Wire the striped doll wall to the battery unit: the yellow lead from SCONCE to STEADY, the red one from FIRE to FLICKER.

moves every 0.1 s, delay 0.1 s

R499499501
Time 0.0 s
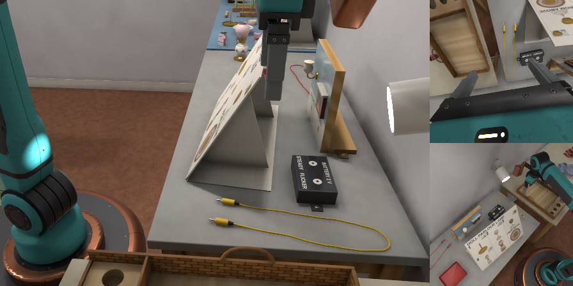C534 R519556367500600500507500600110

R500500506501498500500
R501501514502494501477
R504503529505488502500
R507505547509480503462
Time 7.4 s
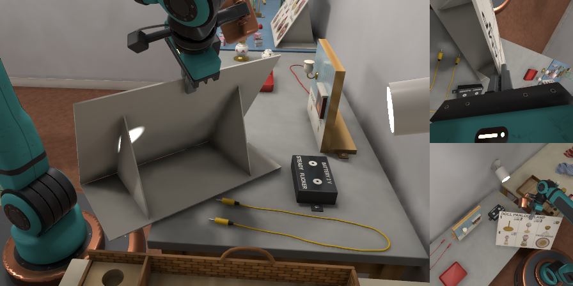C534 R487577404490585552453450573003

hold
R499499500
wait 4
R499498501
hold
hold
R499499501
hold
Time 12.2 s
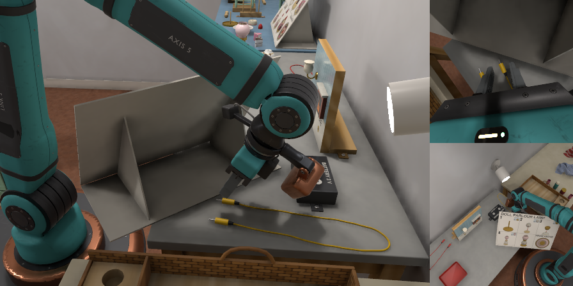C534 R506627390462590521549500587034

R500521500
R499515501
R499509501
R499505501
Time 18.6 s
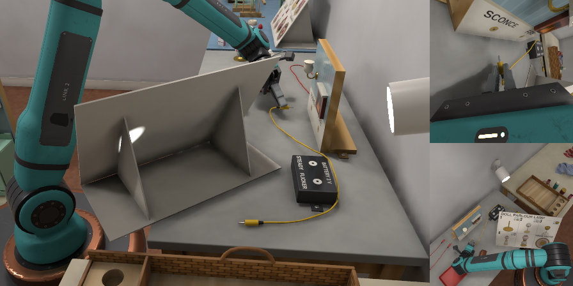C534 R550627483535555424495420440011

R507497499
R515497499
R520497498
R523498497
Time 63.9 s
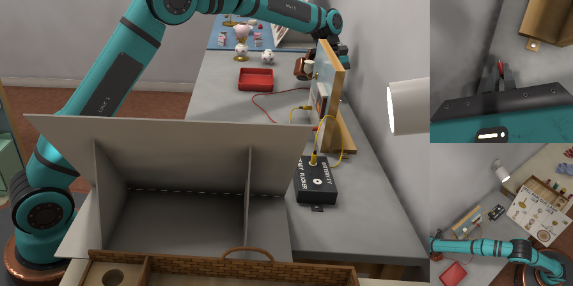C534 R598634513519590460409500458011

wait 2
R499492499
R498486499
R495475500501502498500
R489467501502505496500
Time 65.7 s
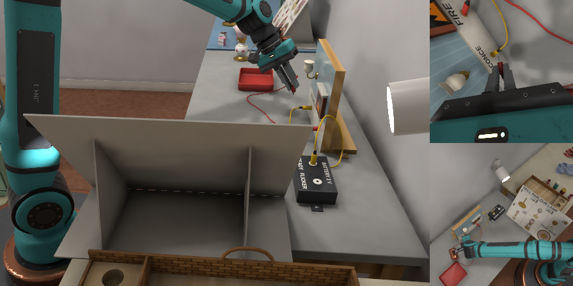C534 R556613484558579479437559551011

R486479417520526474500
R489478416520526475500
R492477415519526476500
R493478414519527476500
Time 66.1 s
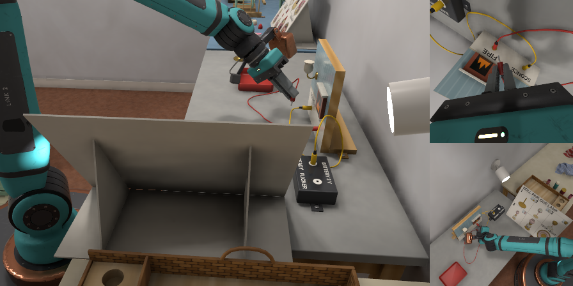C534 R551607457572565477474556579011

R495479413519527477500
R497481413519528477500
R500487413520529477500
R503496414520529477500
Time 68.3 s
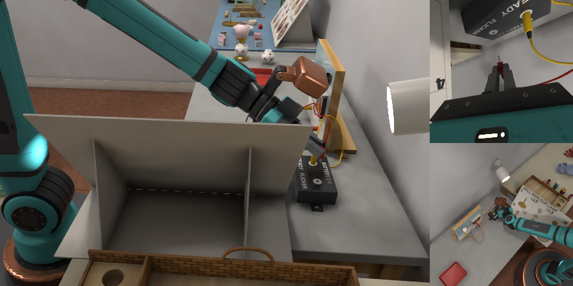C534 R554608397577543452553500585011

R499519500
R499522500
R500521499
R501517499
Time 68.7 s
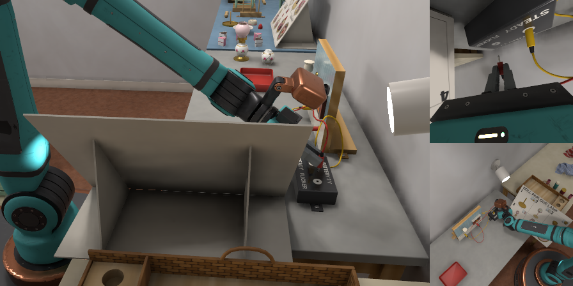C534 R554615397577543452553500585011

R501513498
R500509499
R500508499
R499506500
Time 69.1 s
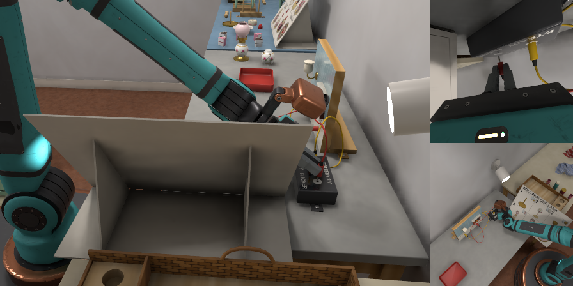C534 R554619396577543452553500585011

R499506500
R499504500
hold
R499502500
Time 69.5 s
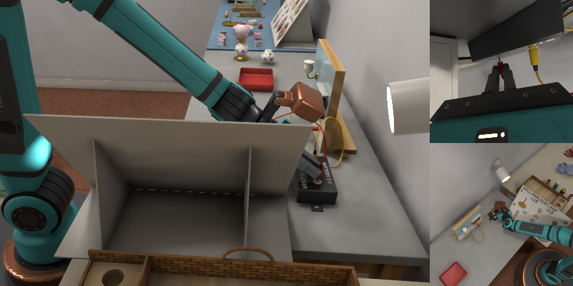C534 R554621397577542452553500585011

hold
hold
R499501500
R499503500
R499506500
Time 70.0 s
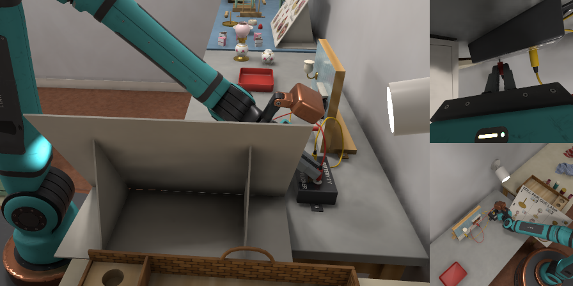C534 R554621397577542452553500585011

R499509500
R499510500
R499511500
hold
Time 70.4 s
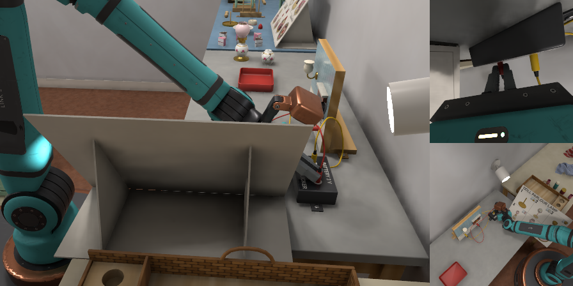C534 R554623397577541452553500585011

hold
hold
R500504500
R500501500
R500500500
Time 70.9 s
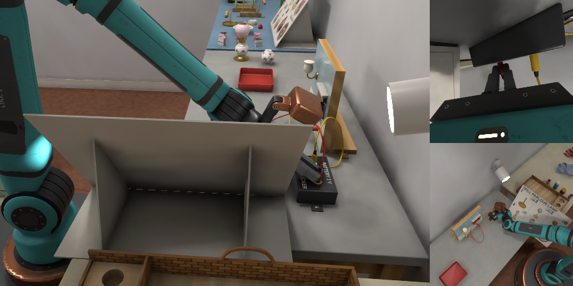C534 R554623397577541452553500585011

R499499500
R499498500
hold
hold
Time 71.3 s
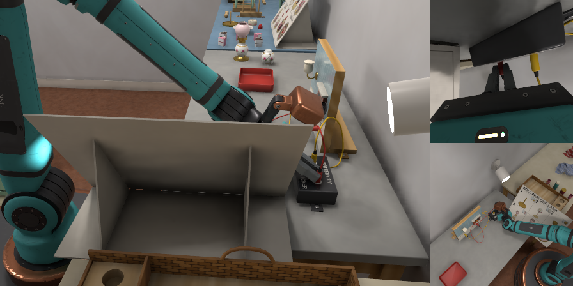C534 R554623396577542452553500585011

hold
R499498500500500500523
hold
hold
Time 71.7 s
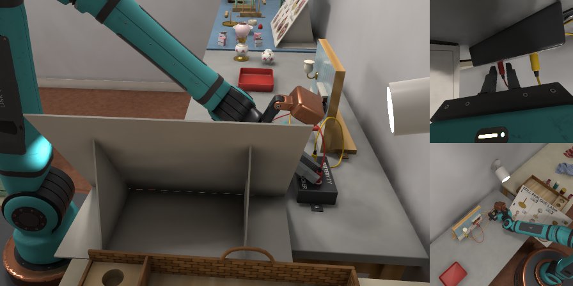C534 R554623396577542452553500585034

hold
R498498501
R494496503
R487492507
R478487511501500500500
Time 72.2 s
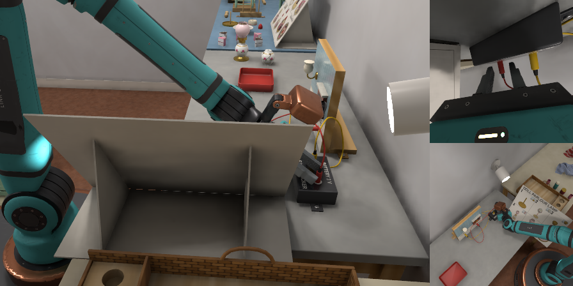C534 R553622397577542452553500585034

R469479511502500502503
R461470507503500505500
R457461498504500507500
R456454487506500509500
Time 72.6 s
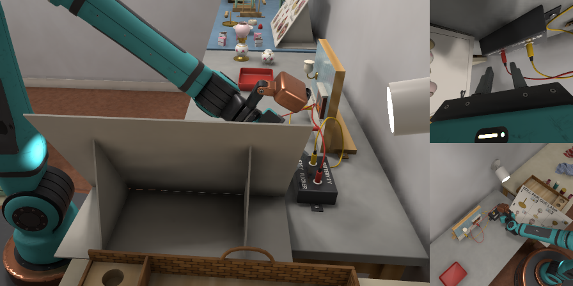C534 R541613400575547453553500585037

R456451479507500510505
R458448474507501510500
R458447471507501511500
R459446470507501511500
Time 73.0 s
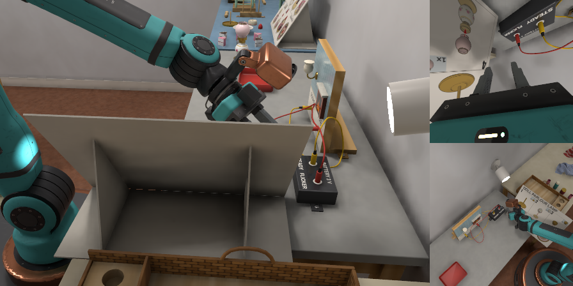C534 R527597391568558456554500584042

R459446470509500512503
R459447472510498512500
R459447474513495513500
R459450475514492512500
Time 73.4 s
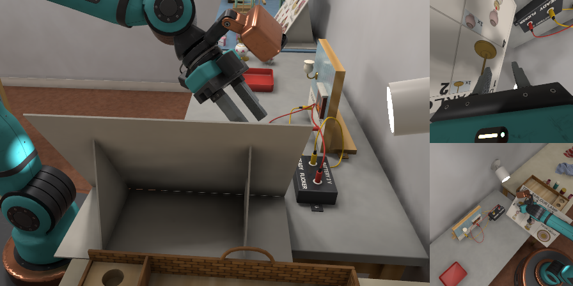C534 R514580381560572464553498585045

R461455475516489512500
R463460475516486511500
R465467474517484509500
R467476473518483507500
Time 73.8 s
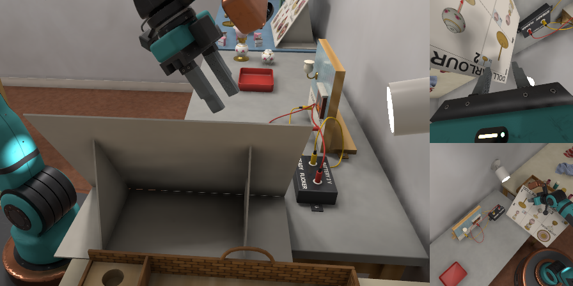C534 R502566373553584486542488590045

R467484473518483506500
R467491473519482505500
R465499474521480503500
R463508476524479502500
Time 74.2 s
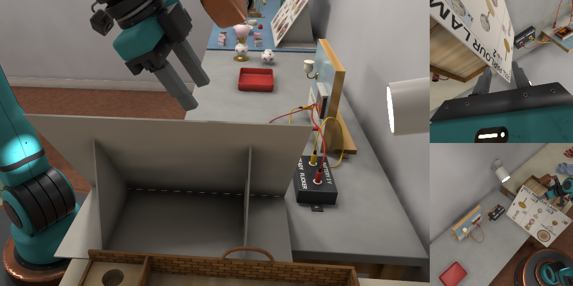C534 R491562364548586515524470592045

R467512482522482501500
R474513488517486500500
R484509495511491500500
R491506498
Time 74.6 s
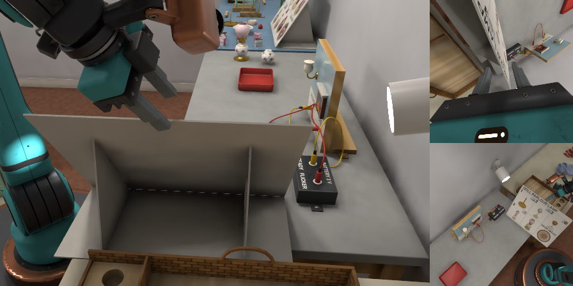C534 R482565359544580541507452587045

hold
hold
hold
hold
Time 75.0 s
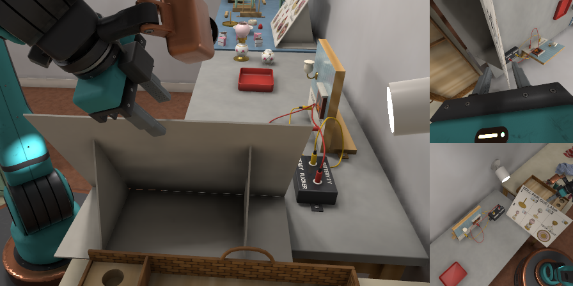C534 R481566359543579543506450586045

R499499501
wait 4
R499500501
hold
hold
hold
R499501502
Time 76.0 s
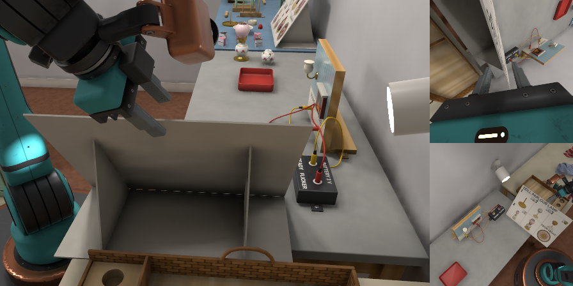C534 R481567359543579543507450586045

R499505504
R499510508
R499515511
R499518513
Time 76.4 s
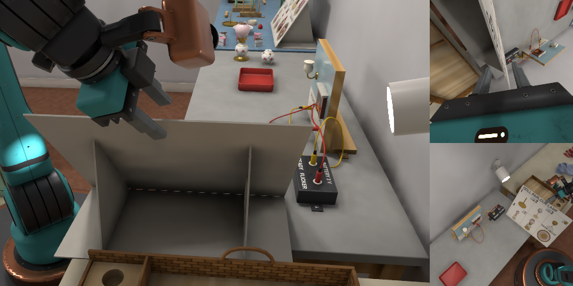C534 R481569361543579543507450586045

R499519513500499500500
R499516511
R499511508
R499506505
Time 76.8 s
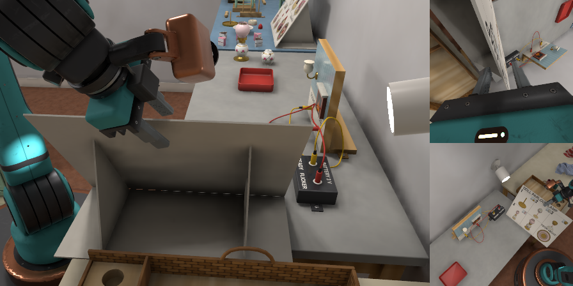C534 R481575365542580544506450586045

R499502502
hold
hold
R499499500500500500460
R499499500500500500460
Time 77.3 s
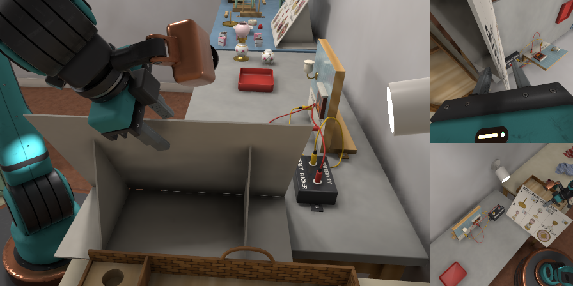C534 R481576365542580544506450586045

R499499501500500500463
hold
R499499501
hold
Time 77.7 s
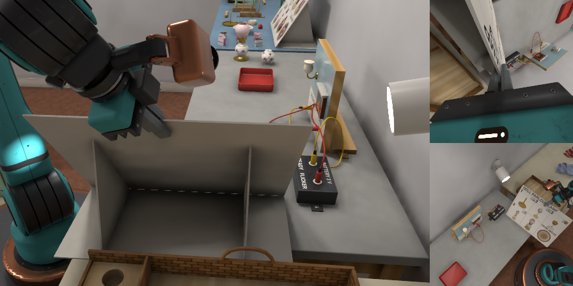C534 R481576365542580543506450586003

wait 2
R499496501
R498492503500498500500
R497488510500493500500
R496486520500487500500
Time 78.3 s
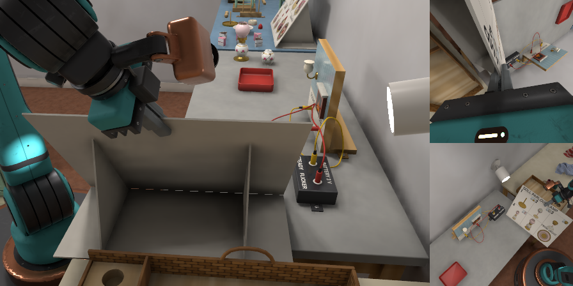C534 R481575366540580544504450587003

R496486536500477499500
R497488550500469499500
R501492562501463499500
R505496568501460500500
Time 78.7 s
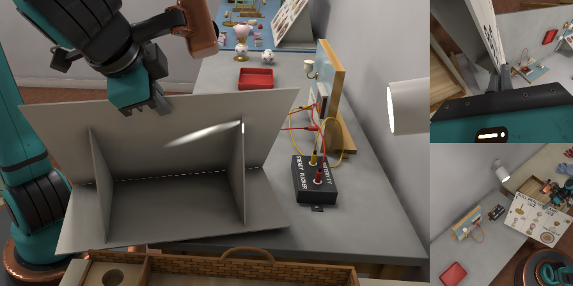C534 R480571380525581554477451584003

R511497571502460500500
R516498571502461500500
R522497570502463499500
R526498568502466499500
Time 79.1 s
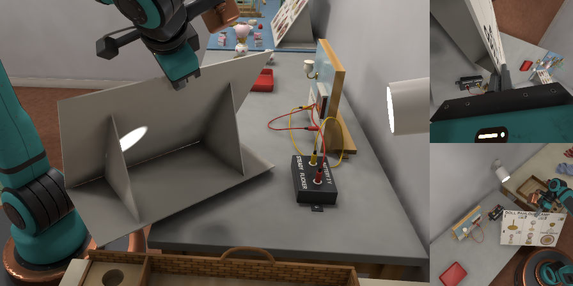C534 R485571403498581559443451565003

R530498566502468500500
R533498565502470500500
R537498563501471500500
R539498561501473500500
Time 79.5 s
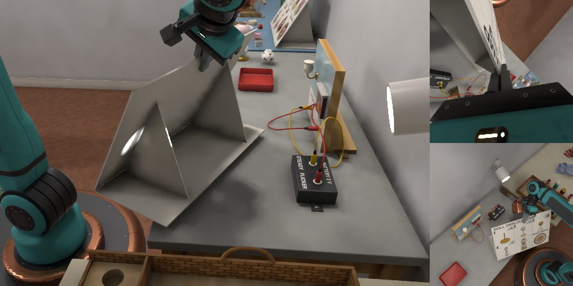C534 R496571424477580555423451540003

R541498560501475500500
R543499558502476500500
R542501554501478500500
R539503548501481501500
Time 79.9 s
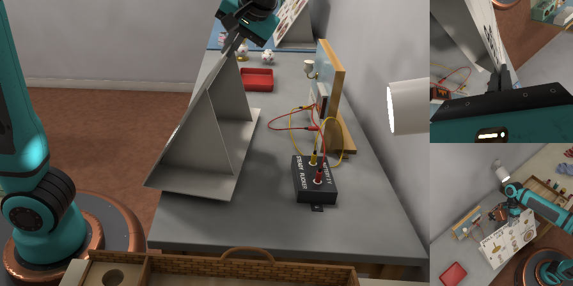C534 R510571443463580546415451517003

R531506538501485501500
R523508527501490501500
R513509515501494500500
R506508507
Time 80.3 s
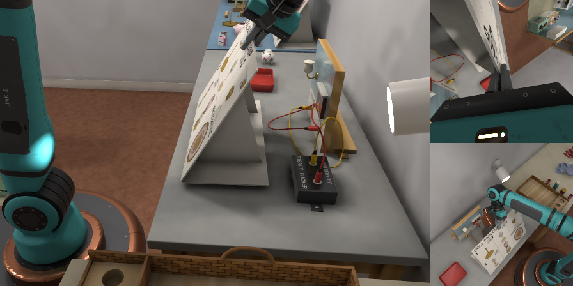C534 R519574454456580541413450504003

R501506502
R500504500
hold
hold
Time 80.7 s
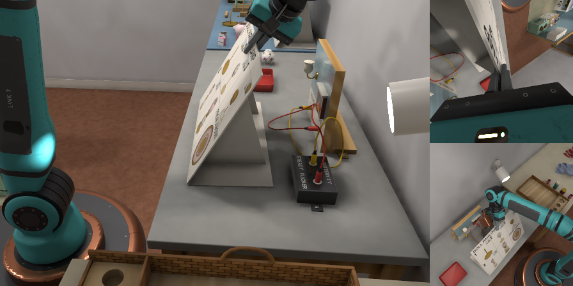C534 R519576454456580540413450503003

hold
hold
R499499500500500500540
R499499500500500500540
R499499500500500500534
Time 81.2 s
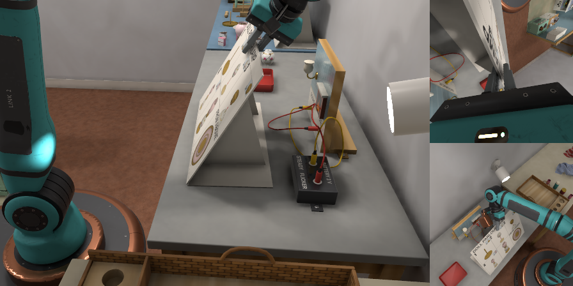C534 R519576454456580540413450503033

hold
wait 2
R500497500
R502493500
R505486499
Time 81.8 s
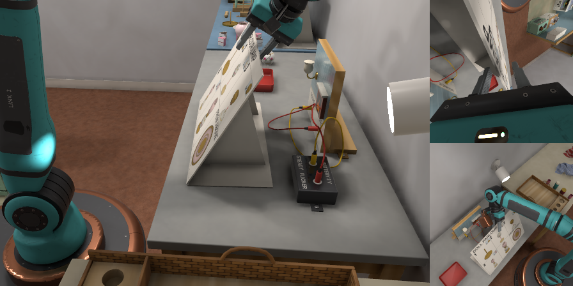C534 R520576455456580540413450503045

R507478498500500499500
R503469496498500497531
R492462493495500493500
R475459490492500489540
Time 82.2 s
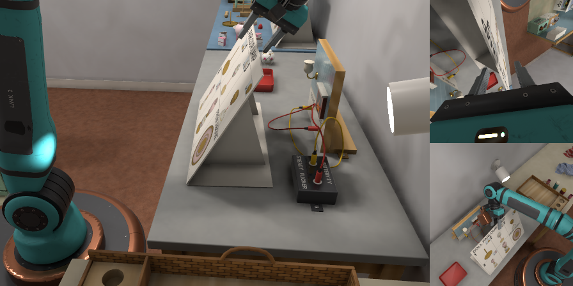C534 R521567453458582539412453504076

R457459486489500486534
R446463484487500485500
R442468484486500486500
R448475486488500489500
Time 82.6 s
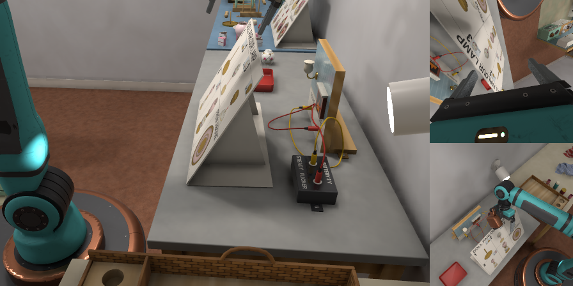C534 R506555449472592527406468510110

R460482490491500492500
R474489493494500495500
R486494496
hold
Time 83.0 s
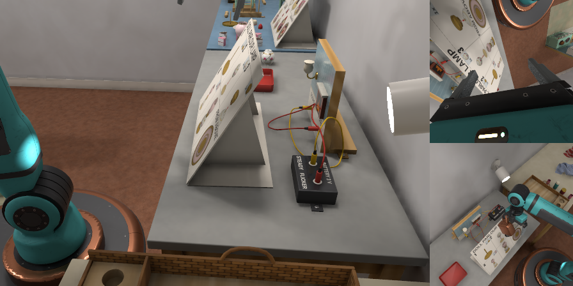C534 R495550446479596519404477512110

hold
hold
hold
hold
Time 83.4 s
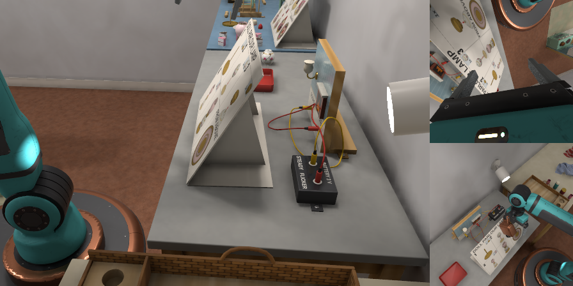C534 R495550446479596519404477512110

hold
hold
hold
hold
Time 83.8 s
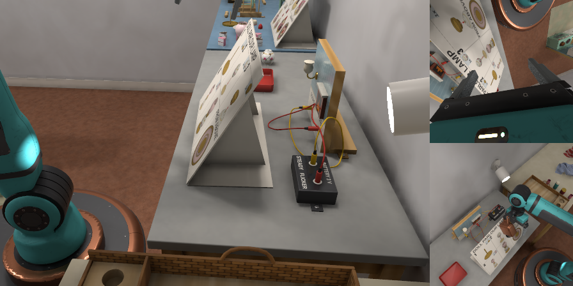C534 R495550446479596519404477512110

done
